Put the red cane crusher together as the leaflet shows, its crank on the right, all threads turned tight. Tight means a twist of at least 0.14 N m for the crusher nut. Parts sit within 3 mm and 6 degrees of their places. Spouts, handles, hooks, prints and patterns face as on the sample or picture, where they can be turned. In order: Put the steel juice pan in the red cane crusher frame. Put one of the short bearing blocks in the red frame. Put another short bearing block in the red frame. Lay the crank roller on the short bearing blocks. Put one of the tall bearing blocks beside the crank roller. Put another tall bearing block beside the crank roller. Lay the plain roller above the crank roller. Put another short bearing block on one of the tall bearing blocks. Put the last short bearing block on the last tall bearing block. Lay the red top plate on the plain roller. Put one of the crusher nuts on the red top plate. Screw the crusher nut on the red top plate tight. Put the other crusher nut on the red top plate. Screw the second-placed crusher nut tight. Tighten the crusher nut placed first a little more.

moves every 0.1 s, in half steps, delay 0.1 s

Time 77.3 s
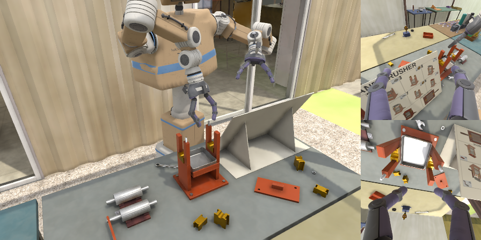C529 R514617465523595477574498568058t500462646i500537647e451524458 L575600521484550415401489512126t500575646i500426647e612588621

R386502446504456502500
R389518447497458507500
R398538450489460516500
R405554453483462525500
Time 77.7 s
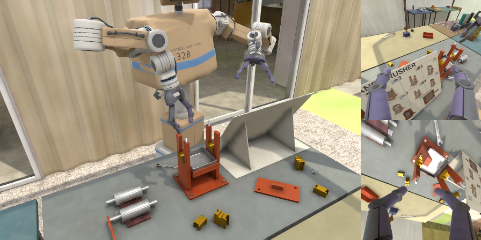C529 R491618454526596488549498587059t500462646i500537647e420539458 L574599521484550415401489512126t500575646i500426647e612588621

R410562455480462532500
R409568453479462534500
R414574453481462533500
R418580452483462534500e497542495
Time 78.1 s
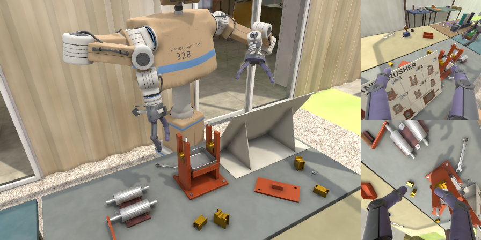C529 R472632444510598481522517596059t500462646i500537647e415547458 L575600521484550415401489512126t500575646i500426647e612588620

R427582451487462532500e503546493
R430590449491462531500e509548492 Le499502498
R438592449495462529500e516546492 Le499500498
R439596451496460531500e524544490
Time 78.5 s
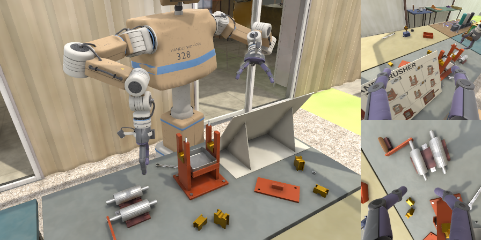C529 R457651433495597475491524597059t500462646i500537647e416557457 L575600521484550415401489512126t500575646i500426647e612588620

R445590454496462528500e533542489
R449584456498466527500e536546489
R460568466499472522500
R472546478500480514500
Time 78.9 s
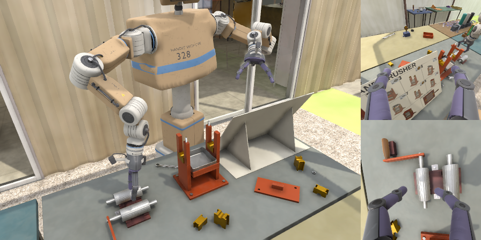C529 R445669423482595473462519591059t500462646i500537647e422565455 L575600521484550415401489512126t500575646i500426647e612588620

R486522490
hold
hold
hold
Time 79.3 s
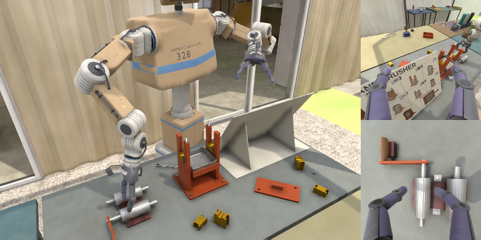C529 R442674421480594471456517588059t500462646i500537647e423566455 L575600521484550415401489512126t500575646i500426647e612588621

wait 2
R502498503
hold
R502496503
hold
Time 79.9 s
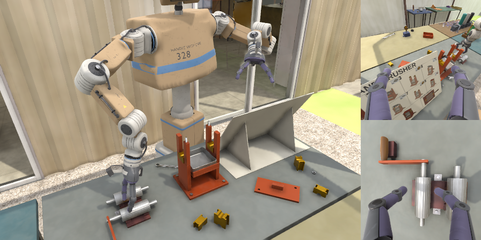C529 R443674421480594471456518588059t500462646i500537647e423567455 L575600521484550415401489512126t500575646i500426647e612588620

hold
hold
R498516501500498500500t500503500i500496500
R496536500t500509499i500487498
R496548500t500504499i500494499
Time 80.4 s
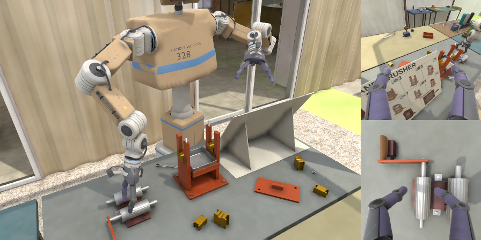C529 R442678421480594471455517588051t500465646i500533646e425569455 L575600521484550415401489512126t500575646i500426647e612588620

R497546499t500499500i500502500
R500534500i500506501
R499520503
R500508504
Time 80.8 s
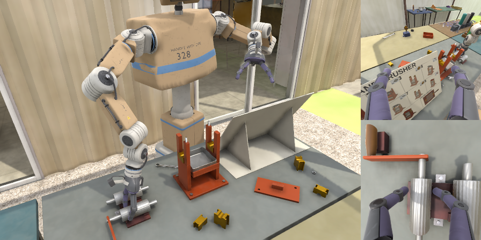C529 R442686420480594471455517588053t500465646i500534646e429574455 L575600521484550415401489512126t500575646i500426647e612588620

hold
hold
Rt500505500i500495500
hold
Rt500505500i500495500
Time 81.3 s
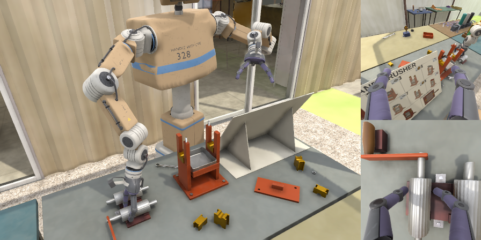C529 R442687420480594471455517588049t500467646i500533646e429574455 L575600521484550415401489512126t500575646i500426647e612588620

Rt500505500i500495500
Rt500499500i500495500
Rt500499500i500495500
R499496503t500502500i500499500
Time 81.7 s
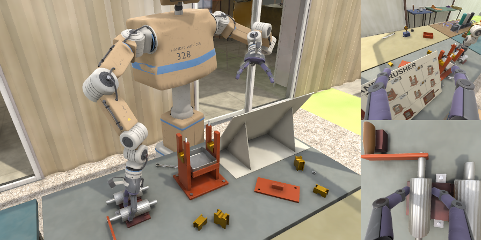C529 R442686420480594471455517588043t500468646i500528647e429574455 L575600521484550415401489512126t500575646i500426647e612588620

Rt500515496i500481494
Rt500528490i500464484
Rt500535485i500453474
Rt500533485
Rt500533485i500452473
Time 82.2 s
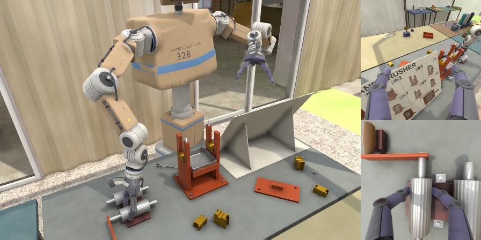C529 R442687420480594472455517588037t500473645i500527646e429574455 L575600521484550415401489512126t500575646i500426647e612588620

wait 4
R501494502
hold
hold
R502482503
R503468505
R510442513499498498500
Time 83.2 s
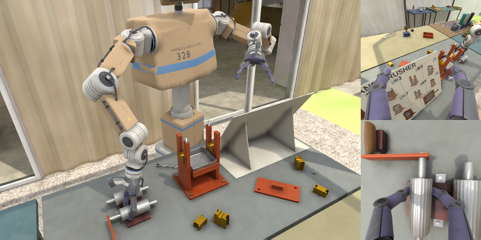C529 R442685420480594472455516588037t500473645i500527646e428573455 L574600520484550415401489512126t500575646i500426647e612588621

R519418523502498496500
R531398538505498492500
R538370549508498490500
R542364552508498490500
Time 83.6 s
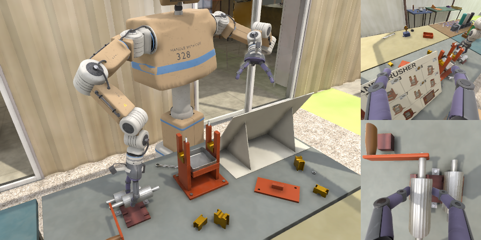C529 R447667427484596476454514588037t500473645i500527646e420564456 L575600521484550415401489512126t500575646i500426647e612588621

R543370551508498490500
R543380551510498489500
R543382551510498489500e494464501 Le500500493
R545380552510498489500e504452502
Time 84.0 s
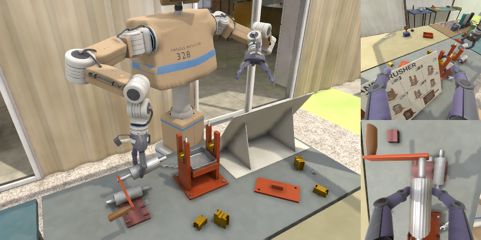C529 R456644437492598483454511588037t500473645i500527646e415556458 L575600521484550415401489512126t500575646i500426647e613588621

R547382553511498491500e512426500
R556392555510500494500e535418495
R566406556509500499500e556426488
R584422563509498504500e592416489
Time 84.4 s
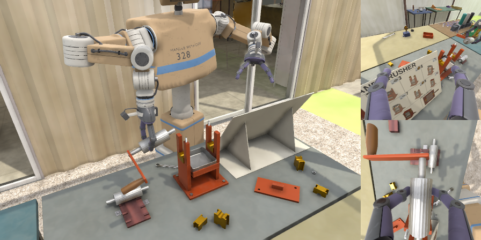C529 R467624448496599490454507588037t500473645i500527646e420542457 L574600521484550415401489512126t500575646i500426647e613588621

R595438565509498506500e618412497
R602452566509500511500e639426503
R604466560511500517500e656450511
R602498550509500525500e677468526
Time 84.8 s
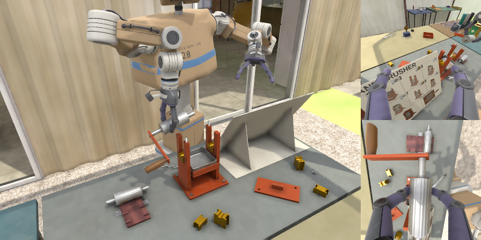C529 R487616460487599497453496588037t500473646i500526646e447527457 L575600521484550415401489512126t500575646i500426647e612588621

R599516537506500532500e691484546
R579522521502500529500e665506553
R556514510500500523500t500534484i500454474e619522546
R527506505e567518529
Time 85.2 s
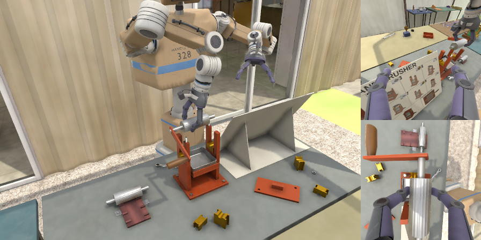C529 R503622464466594502456482588037t500472646i500526646e480528465 L575600521484550415401489512126t500575646i500426647e613588620

Re525506513
hold
hold
hold
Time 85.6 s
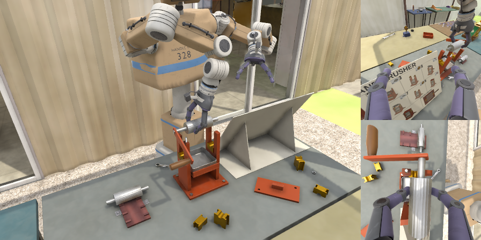C529 R504623464464593502456482588037t500472646i500526646e482529466 L575600521484550415401489512126t500575646i500426647e613588621

hold
hold
R499488503
R499488503496498498500
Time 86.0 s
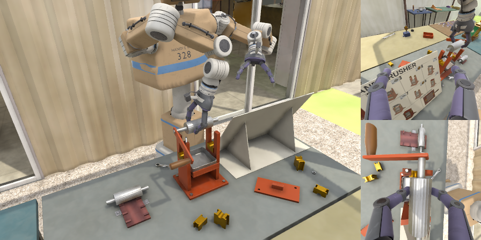C529 R504623464464593502456482588037t500472646i500526646e482529466 L575600521484550415401489512126t500575646i500426647e612588621

hold
R499488503497500499500
hold
R499492503
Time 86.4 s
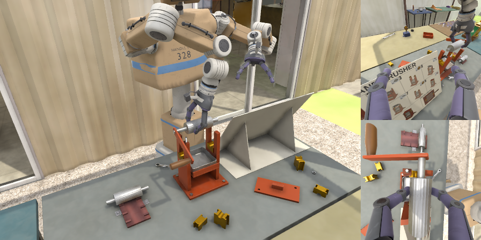C529 R504623464465594501455482588037t500472646i500526646e482529466 L575600521484550415401489512126t500575646i500426647e612588621

R498498501496500500500
R498510501
R498522501
R498532501498500501500
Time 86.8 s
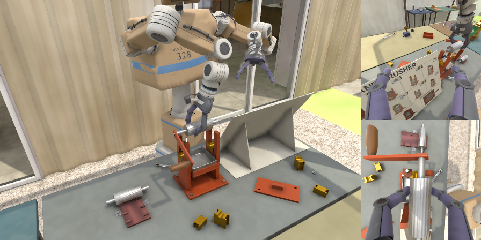C529 R504627464464593500455483588037t500472646i500526646e484532466 L575600521484550415401489512126t500575646i500426647e613588621

R501542502
R501546502
R499548503e516538499
R499542503e515532502
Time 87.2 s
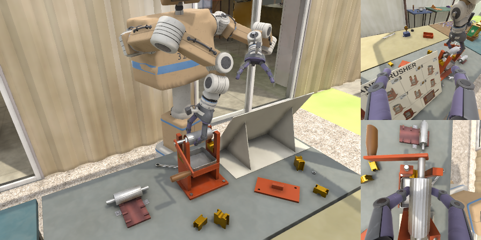C529 R504639464463593501456482588037t500472646i500526646e487540465 L575600521484550415401489512126t500575646i500426647e613588621

R499530503496500498500e515526505
R500520504e512522504
R499512503e509516504
R501508502e511510507
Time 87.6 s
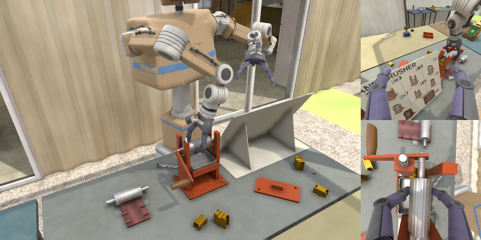C529 R504647464463593500456482588037t500472646i500526646e488546465 L575600521484550415401489512126t500575646i500426647e613588621

R499510503e511514507
R501506502e508514505
R501502502e503510501
R499496503
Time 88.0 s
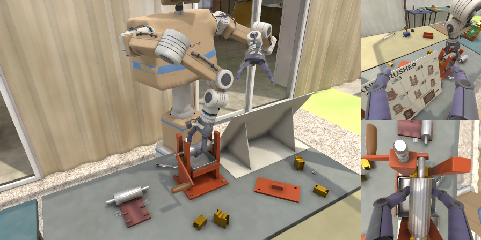C529 R504651464463593500455482588037t500472646i500526646e489549465 L575600521484550415401489512126t500575646i500426647e613588621

hold
hold
hold
R501488502
R498498501500500500500t500527489i500463483
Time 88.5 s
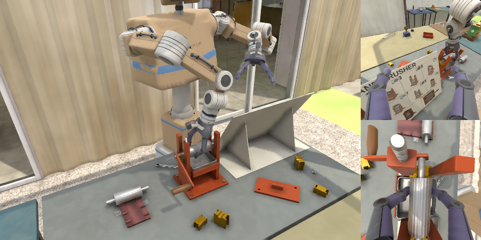C529 R504651464463593500455482588037t500472646i500526646e489549465 L575600521484550415401489512126t500575646i500426647e612588621

Rt500510498i500486497
Rt500499500i500501500
R498496501t500497500i500503500
Rt500496499i500505500
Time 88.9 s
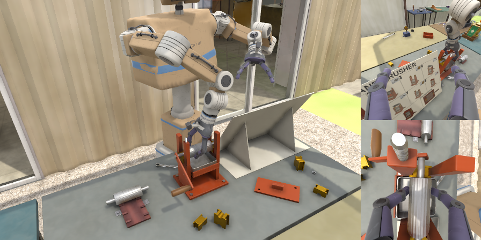C529 R504651464463593501456482588042t500469646i500528646e489549465 L575600521484550415401489512126t500575646i500426647e612588621

Rt500494499i500508500
Rt500496500
Rt500499500i500504500
R498496501
